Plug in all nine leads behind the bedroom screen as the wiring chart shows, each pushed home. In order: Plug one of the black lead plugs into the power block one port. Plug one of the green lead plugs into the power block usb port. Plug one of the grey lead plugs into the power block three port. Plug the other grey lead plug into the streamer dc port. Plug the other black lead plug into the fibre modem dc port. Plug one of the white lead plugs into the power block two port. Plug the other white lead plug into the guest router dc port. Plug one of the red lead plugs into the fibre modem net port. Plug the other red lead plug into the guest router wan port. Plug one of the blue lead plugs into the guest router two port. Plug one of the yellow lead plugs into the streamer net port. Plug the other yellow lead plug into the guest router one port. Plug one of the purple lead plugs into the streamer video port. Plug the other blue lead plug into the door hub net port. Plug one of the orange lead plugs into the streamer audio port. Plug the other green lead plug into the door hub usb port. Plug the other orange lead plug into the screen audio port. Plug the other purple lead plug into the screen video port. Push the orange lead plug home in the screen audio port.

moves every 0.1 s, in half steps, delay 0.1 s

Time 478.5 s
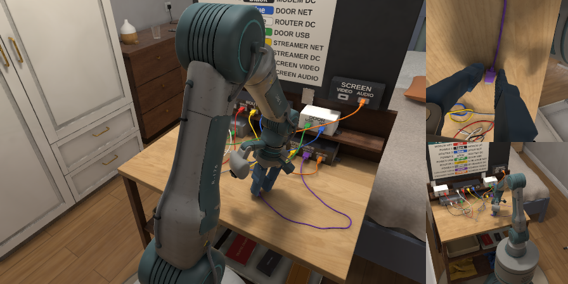C534 R530657411478598495415479452027e506529358

R496516498
R496510498500500500497
hold
R497508501500500500490
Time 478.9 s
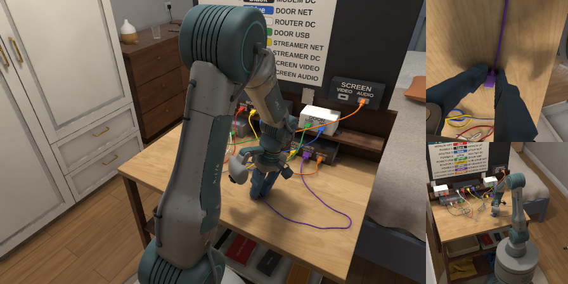C534 R530660411479598496415480451019e506530359

R497508501500500500490
R497508501502500501491
hold
R498506499
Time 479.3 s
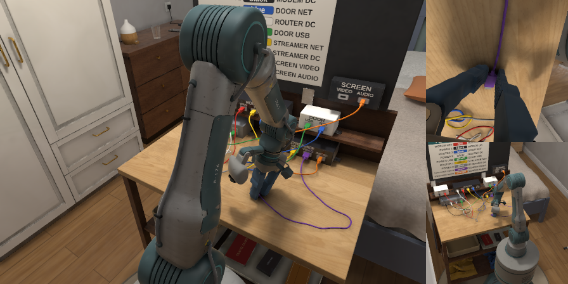C534 R530660411479598496415479451018e506530359

R498498499
R497488501
R498476499500500500500
R498470499
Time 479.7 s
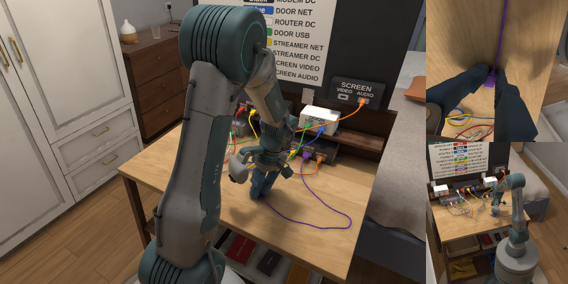C534 R530659411478598496415479451018e506530358

R499480497
hold
hold
hold
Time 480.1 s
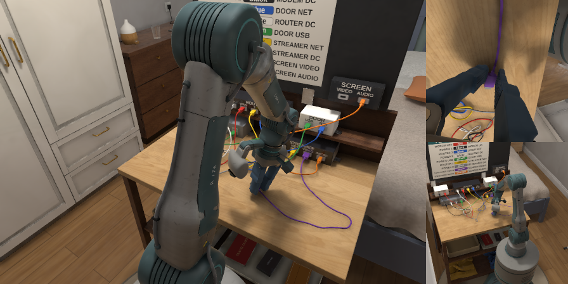C534 R530655411479598496415479451018e504528356

R511484506500506500500
R522462514500516500500
R536440521500524500500
R545426526500530500500
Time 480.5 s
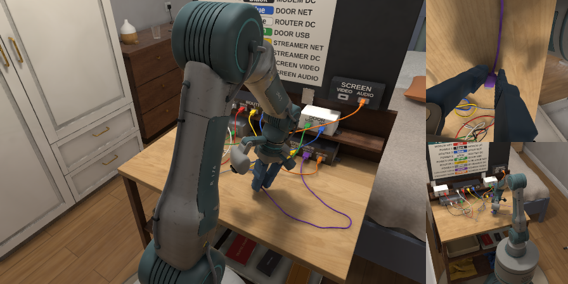C534 R532651412478598497413479456018e504528355

R554418532499534502500
R558418534499536502500
R560422536500538500500
R564426537500538500500
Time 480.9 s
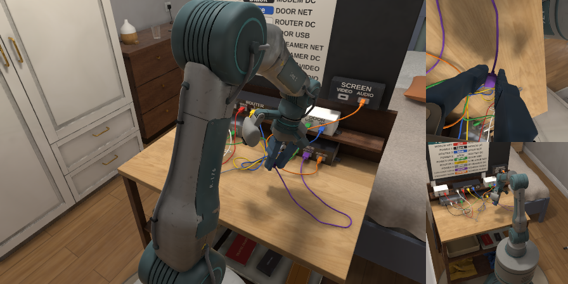C534 R543635418477597502405478477018e505528352

R569430541500536500500
R575436542502536500500
R577442545502536500500
R580446546500536500500
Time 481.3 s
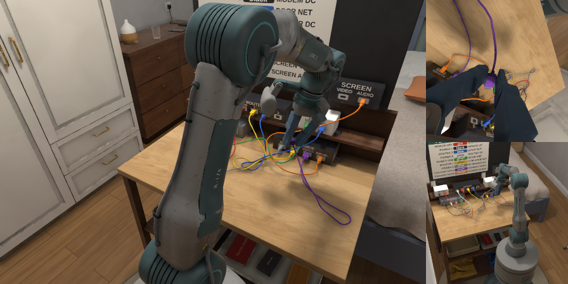C534 R557619426478597508403478503018e510529355

R582450547500536500500
R583452546500536500500
R582450548502536500500
R580452548502536499500
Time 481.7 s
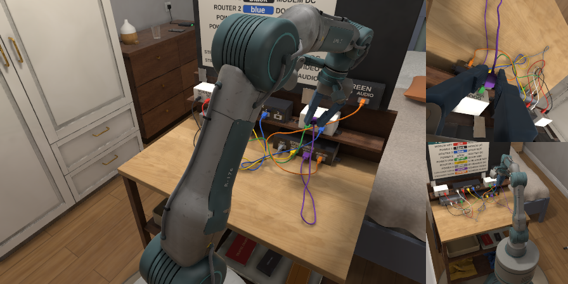C534 R574608436480597513407477528018e520535361

R576458546502534499500
R569468543503530501500
R553492539503520501500
R536516536502510499500
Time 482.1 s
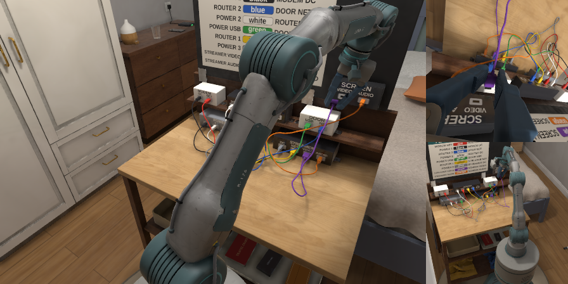C534 R590599445483597518416477549018e531544369

R519522528
R509512518
R503504508
R501504504
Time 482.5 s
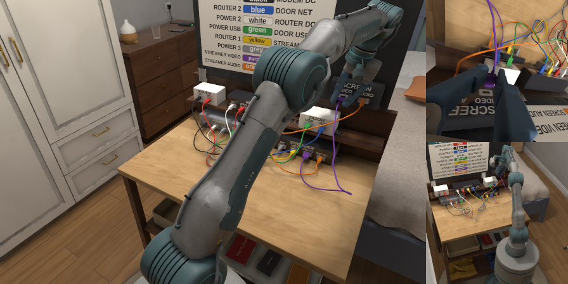C534 R596601451484597519418477553018e536551375

R499502503
hold
hold
hold
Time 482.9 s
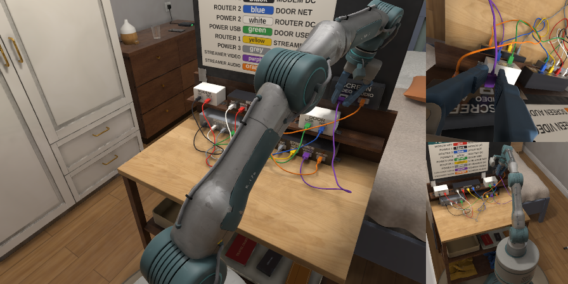C534 R597601452485597519418477553018e537552375

hold
hold
hold
hold
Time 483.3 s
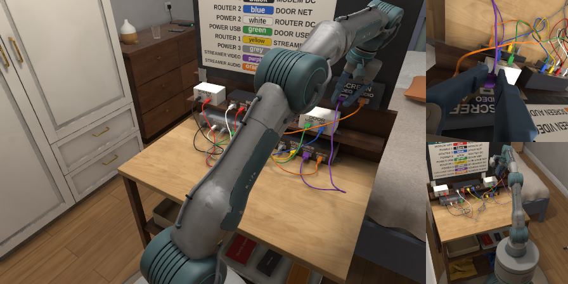C534 R597601452485597519418477553018e537552375

hold
R494502499
hold
hold
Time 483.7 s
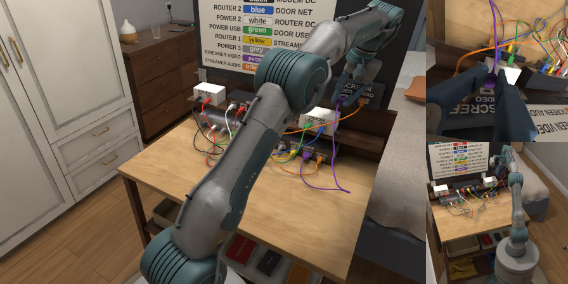C534 R597602452485597519418476553018e537552375

R496500498
hold
hold
hold
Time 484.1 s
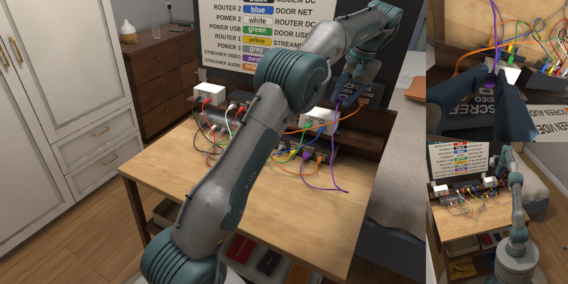C534 R596602452485597519418477553018e537552375

R497500499500502500500
R501500502498504501500
R503500505
R503502508
R500502507
